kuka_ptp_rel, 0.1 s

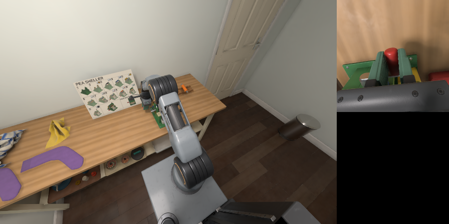R joints 2 50 79 16 52 79, 607 21 102, 1 21 -98, 100 -2 0, 21. Torso joints 584. Base. Camera 7 131 756, 56 -29 -78, -46 -89 0

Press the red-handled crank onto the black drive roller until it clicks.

PTP_REL {A1 0.25, A2 0.05, A3 -0.05, A4 0.00, A5 0.05, A6 -0.25}
GRIP(0.4)
